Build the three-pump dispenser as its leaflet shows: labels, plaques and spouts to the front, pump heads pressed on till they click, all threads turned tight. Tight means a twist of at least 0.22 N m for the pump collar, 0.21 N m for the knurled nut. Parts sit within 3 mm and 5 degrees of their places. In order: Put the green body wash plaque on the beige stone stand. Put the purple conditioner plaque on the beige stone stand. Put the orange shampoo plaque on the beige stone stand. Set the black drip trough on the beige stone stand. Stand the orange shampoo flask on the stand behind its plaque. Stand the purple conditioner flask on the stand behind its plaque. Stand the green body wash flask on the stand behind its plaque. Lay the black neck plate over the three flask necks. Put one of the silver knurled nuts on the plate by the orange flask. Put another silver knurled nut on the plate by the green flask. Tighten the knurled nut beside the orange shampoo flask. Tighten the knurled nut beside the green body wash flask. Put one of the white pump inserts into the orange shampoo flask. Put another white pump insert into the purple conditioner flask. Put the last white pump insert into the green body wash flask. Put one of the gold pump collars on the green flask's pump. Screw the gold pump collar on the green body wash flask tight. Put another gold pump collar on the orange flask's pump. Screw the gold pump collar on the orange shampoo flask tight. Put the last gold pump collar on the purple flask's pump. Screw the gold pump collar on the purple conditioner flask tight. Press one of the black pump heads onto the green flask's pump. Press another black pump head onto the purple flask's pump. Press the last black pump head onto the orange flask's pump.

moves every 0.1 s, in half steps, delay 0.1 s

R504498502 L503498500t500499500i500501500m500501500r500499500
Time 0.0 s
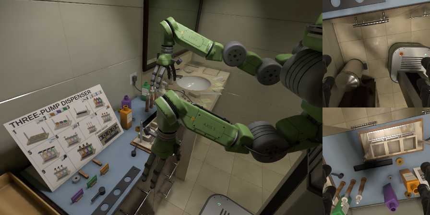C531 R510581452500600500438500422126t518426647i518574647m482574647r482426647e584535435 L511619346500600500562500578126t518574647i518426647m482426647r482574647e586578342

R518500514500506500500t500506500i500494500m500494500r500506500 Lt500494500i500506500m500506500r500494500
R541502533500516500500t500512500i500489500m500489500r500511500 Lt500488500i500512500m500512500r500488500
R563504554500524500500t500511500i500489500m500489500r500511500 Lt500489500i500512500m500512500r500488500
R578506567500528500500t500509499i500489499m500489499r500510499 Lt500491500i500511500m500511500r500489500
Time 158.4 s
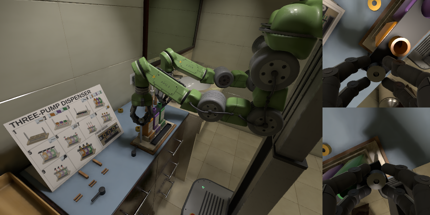C531 R514615462500600500571500570015t519484647i518516646m482516646r482484646e589571458 L486615410500600500596500527016t519516646i518484647m482484646r482517647e555572381

R503498500499388501500e500502500 L503498500500386500500e499498501
R503500500499388501500 L503498500500386500500e499500501
R503500500500388500500 L503498500499384501500
R503498500500396500500e500488500 L503498500499392501500e501490501
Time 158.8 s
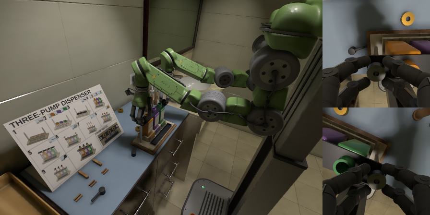C531 R514615462500600500495500600015t519484647i518516646m482516646r482484646e589570458 L486615410500600500542500591016t519516646i518484647m482484646r482517647e555572381

R503498500500436500500 L503500500500432500500
R501498501499476501500
hold
R503498500
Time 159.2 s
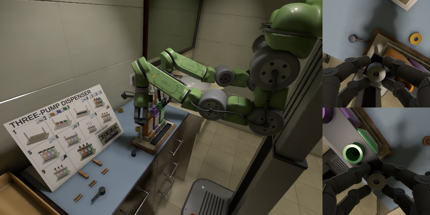C531 R513615462500600500457500590015t519484647i518516646m482516646r482484646e589569458 L486615410500600500502500600016t519516646i518484647m482484646r482517647e555571381

R504498499500502500500t500504499i500498500m500498500r500502500 Lt500497500i500503500m500502500r500497500
R504498499501504499500t500506499i500496500m500496500r500504500 L504498499t500495500i500505500m500504500r500495500
R503496500503504500500t500506500i500495500m500496500r500504500e499494499 L506498500500504500500i500505500m500504500r500495500
R503498500501504501500t500504500i500495500m500496500r500505500e500492500 L504498502500506500500t500495500i500505500m500504500r500495500
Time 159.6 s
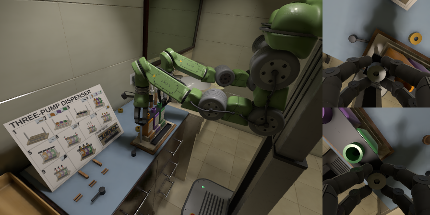C531 R514615462500600500458500591008t519489646i518513646m482513646r482486646e589569458 L486615410500600500503500600010t519513646i518487647m482486646r482514647e555571381

R504500502500506500500t500504500i500495500m500496500r500505500 L503498500t500495500i500505500m500504500r500495500
R504500502t500505500i500495500m500501500r500505500 L503500500501504501500t500495500i500506500m500504500r500495500
R503498500500504500500i500499500m500501500r500505500 L503500500500506500500t500501500i500501499m500505500r500495500
R503498500500506500500i500501500r500505500 Lt500498499i500503498m500501499r500498499
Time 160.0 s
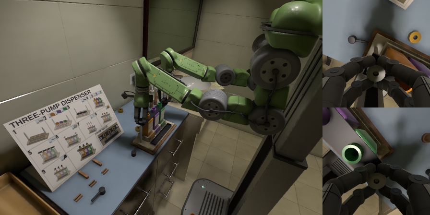C531 R514615462500600500461500592000t519493647i518509647m482511646r482491647e590568457 L486615410500600500507500600002t519509647i518491648m482490647r482509647e555571381

R504500502500512500500t500503498i500495498m500495498r500504498 L503498500500512500500t500495497i500508496m500506497r500493496
R504500502500548500500t500505496i500489495m500489496r500508495 L503498500501550501500t500492497i500511496m500508496r500490495
R504498502500588500500e499498501 L503498500500592503500i500511496r500491496e494524503
R501498501501606501500t499506497i500490496m500491497r500507496 L503498500499610501500m500507497r500492496
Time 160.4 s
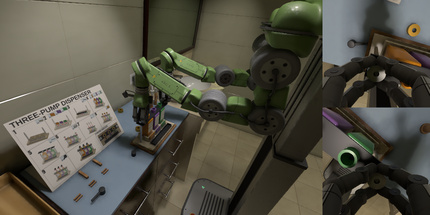C531 R514615462500600500486500599000t519496645i518506645m482508645r482496645e589569457 L486615410500600500533500594000t519506646i518493646m482493645r482506646e555571381

R503496500501610501500t499506498i500491496m500492497r500507497 L504496502500612500500t499494498i500510496m500508497r500491496
R503496500500610500500t499507498i500490496m500492497r500508497 L503496500500614500500t499493497i500512494m500509496r500489495e496502501
R503496500500610500500t499507497m500491496r500509496 L503498500500616500500t499494497i500512494m500509496
R504496502500610500500 L503496500500614500500r500490496e497496500
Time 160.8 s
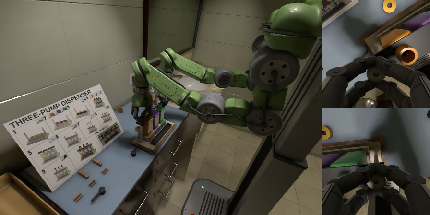C531 R514615462500600501563499578000t519497646i518504645m482506645r482497645e589571457 L486615410500600500593500538000t519504645i518496645m482495644r482504645e554575381

R503498500500610500500t499507497i500490495r500509496 L503496500500614500500i500511495
R504496499500608500500m500491496e496506501 L504496502500614500500e496502501
R504496499500608500500e499496501 L503496500500614500500e496500501
R503498500500610500500t499508496e499496501 L503496500500614500500e497496500
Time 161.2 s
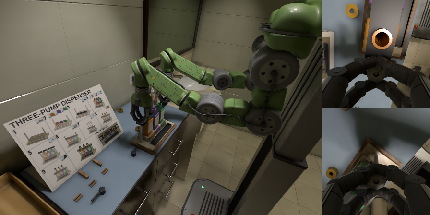C531 R514615462501600500600499508000t519496646i518503645m482505645r482497645e588574458 L486615410500600500589500455000t519503645i518496645m482496644r482504645e554575381

R504498499500610500500 L506496500500616500500e500492500
R504496499500610500500e496500501 L504498502500614500500
R504498499500610500500e499494501 L503498500500614500500e496502501
R503498500500608500500e499496501 L503496500500614500500e499496501
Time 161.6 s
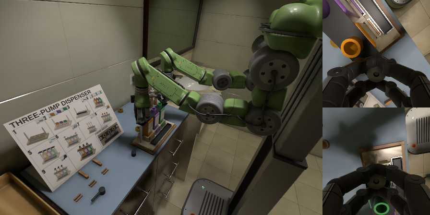C531 R514615462500600500573500432000t519496646i518503645m482505645r482497645e588574458 L486615410500600500525500403000t519504645i518497645m482496644r482504645e554575382

R503498500500610500500m500491496 L504496499500614500500e500492500
R504498499500610500500e497500500 L503496500500614500500
R504496499500610500500 L503496500500614500500e497500500
R503498500500610500500e500494500 L504496502500616500500
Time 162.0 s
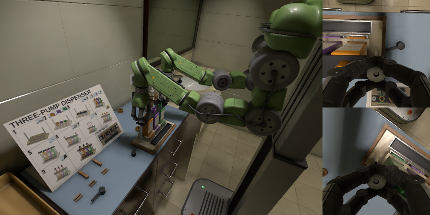C531 R514615462500600500500500400000t519496646i518503645m482505645r482497645e588575458 L486615410500600500443500418000t519504645i518497645m482496644r482504645e554575382

R503498500500610500500 L503496500500616500500e499498501
R503498500500610500500e499500501 L503496500500614500500
R503496500500610500500e499500501 L503496500500614500500e499498501
R503498500500610500500e499500501 L503496500500614500500e500494500
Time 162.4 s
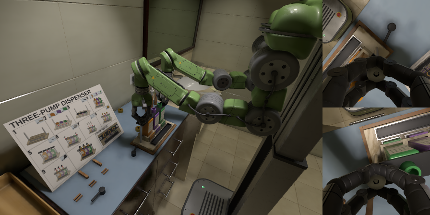C531 R514615462500600500427500432000t519496646i518503645m482505645r482497645e588575458 L486615410500600499401500489000t519504645i518497645m482496644r482504645e554575382

R503498500500610500500 L503498500501614501500e501494499
R504496499500610500500e500502500 L504496502501614501500
R503496500500610500500e500496500 L506496500500614500500e497506503
R503498500500610500500 L503498500500616500500
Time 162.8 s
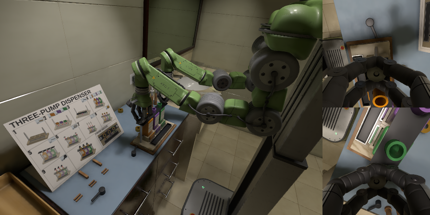C531 R514615462500600500400500507000t519496646i518503645m482505645r482497645e588575458 L486615410500600500427500568000t519504645i518497645m482496644r482504645e554575381

R503498500501608501500 L504496502500608500500
R503496500501608501500e496512498 L504496502499566501500
R503496500500602500500 L503496500500524500500
R503498500500564500500 Lt500495498i500508496m500506497r500492496
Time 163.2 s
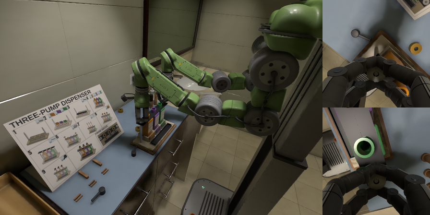C531 R514615462500600501437499577000t519496646i518503645m482505645r482497645e587577458 L486615410500600499479501598000t519504645i518497645m482496644r482503645e553578382

R503498500500524500500 Lt500496499i500507497m500505498r500493497
Lt499497499r500494497
Rt500505498i500494498m500494498r500505498
Lt499496498r500493497
hold
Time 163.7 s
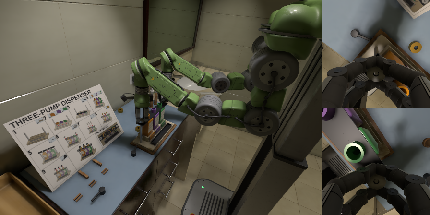C531 R514615462500600500453500588000t519497646i518503645m482506645r482497645e586578458 L486615410500600500480500598000t519504645i518496646m482495645r482504645e553578382

Rt499503499i500496498m500496498r500504498 Lt500497498i500506497m500504498r500495497
Rt499497499i500502499m500502499r500497499 Lt500503500i500499499m500498500r500502499
Rt499490501i500510501m500508501r500490501 Lt499510501i500491501m500491501r500509501
Rt499488500i500512501m500510501r500488501 Lt499512501i500488501m500489501r500512501
Rt499489501i500513502m500510502r500488502 Lt499511501i500488501m500489502r500512502
Rt500495500m500505501 Lt500504501m500494501r500507501
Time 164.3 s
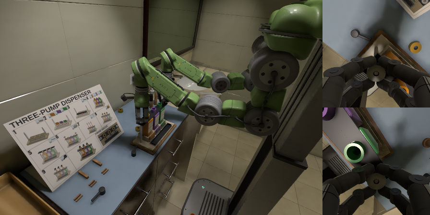C531 R514615462500600500453500588006t519488646i518510646m482512646r482489646e586578458 L486615410500600500480500598006t518512646i518490646m482489646r482511646e553577382

R503498500t500499500i500503500r500498500 L503500500i500498500m500498500r500502500
Rt500501500i500499500 Lt500499500
R503498500499476501500r500501500 L504500502500474500500m500501500
R504498502499432501500i500499500 L504500502499428501500
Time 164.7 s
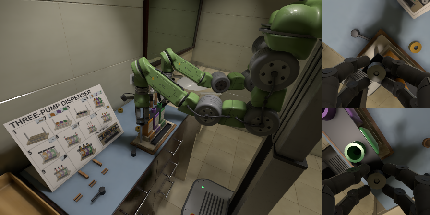C531 R514615462500600501453500588018t518483646i518517647m482516647r482483646e586578458 L486615410500600500480500598017t518516647i518483646m482483646r482516646e553578382

R504498502500400500500 L503498500499396501500
R503498500501390501500 L503496500501386501500
R503500500499390501500 L503498500501386501500
R503500500500390500500 L503498500500386500500e499490501
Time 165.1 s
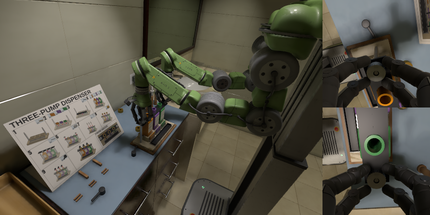C531 R514615462499600500409499542016t518484646i518516647m482516647r482484646e588576458 L486615410500600500423500564016t518516647i518484646m482484646r482516646e554574381

R503498500500390500500 L503498500500386500500
R503498500500388500500 L503498500500384500500e494500503
R503500500500388500500 L503500500500384500500
R503498500499390501500 L501498499500384500500e494500503
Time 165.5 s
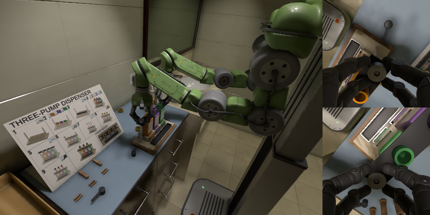C531 R514615462500600500408500461016t518484646i518516647m482516647r482484646e589571458 L486615410500600500401500483016t518516647i518484646m482484646r482516646e555572381

R503498500499390501500e501490501 L503498500500384500500e496502501
R501498501500390500500e499500501 L503498500500386500500e496502501
R503498500500390500500e493502501 L503498500500386500500e496500501
R501498499500390500500e496502501 L503498500500384500500e497498500
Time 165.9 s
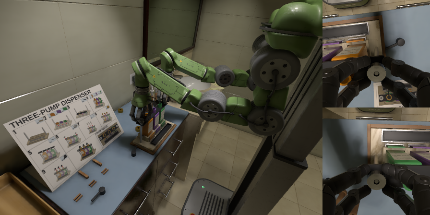C531 R514615462500600499467499406016t518484646i518516647m482516647r482484646e589569458 L486615410500600500449500414016t518516647i518484646m482484646r482516646e555572381

R501498499500390500500e493500501 L503498500500384500500e497498500
R503498500500390500500e496500498 L503500500500384500500e496500501
R503498500499388501500 L503500500500384500500e496504501
R503500500499388501500e501490501 L503498500500386500500e497500500
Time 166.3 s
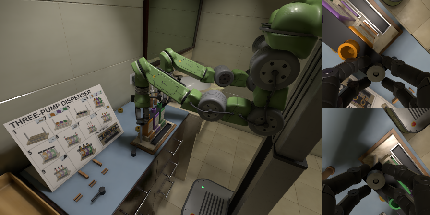C531 R514615462501600500547499412016t518484646i518516647m482516647r482484646e588569458 L486615410500600500532500405015t518516647i518485646m482484646r482516646e555572381

R503500500501390501500e500500500 L503498500500386500500e499498501
R503500500501390501500e499506499 L503498500500384500500e499502501
R503498500500390500500e497506500 L503498500500384500500e499504501
R503496500500390500500e494502503 L503496500500384500500e499502501
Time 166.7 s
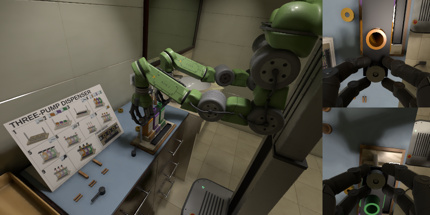C531 R514615462501600500597499475016t518484646i518516647m482516647r482484646e589569458 L486615410500600500593500463016t518516647i518484646m482484646r482516646e555572381

R503498500500388500500e497502500 L503498500500384500500e500500500
R503498500499388501500e496502501 L503498500500384500500e500498500
R503500500499390501500 L503500500500386500500e500500500
R503500500500390500500e503492500 L503498500499386501500e499502501
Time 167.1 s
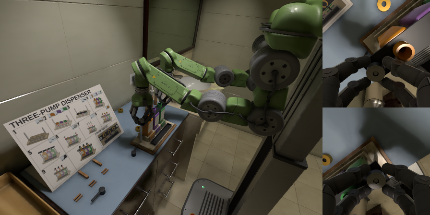C531 R514615462501600501583499555016t518484646i518516647m482516647r482484646e589569457 L486615410500600501588500547016t518516647i518484646m482484646r482516646e555572381

R503498500500388500500 L503498500499384501500
R503498500500390500500e499494501 L503498500500384500500e500492500
R503498500499390501500 L503498500500410500500
R503498500499390501500 L503498500500456500500
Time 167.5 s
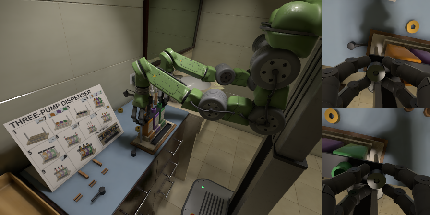C531 R514615462500600501516499599016t518484646i518516647m482516647r482484646e589567457 L486615410500600500522500598016t518516647i518484646m482484646r482516646e555571381

R504498502500414500500 L503498500
R504500502500458500500
hold
hold
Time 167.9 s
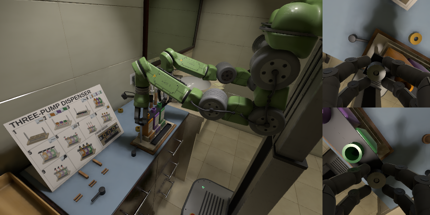C531 R514615462500600500457500591016t518484646i518516647m482516647r482484646e590565457 L486615410500600500502500600016t518516647i518484646m482484646r482516646e555570381

Lr500500501
Rt500504500i500495500m500495500r500505500 L503500500t500495500i500504500m500504500r500496500
R501498501501502501500 L503500500500504500500r500496500
R501498501501504501500t500504500i500495500m500494500r500505500 Lt500495500i500504500m500505500r500495500
R503498500500506500500t500504500i500495500m500494500r500505500 L503498500499504501500t500495500i500504500m500505500r500496500
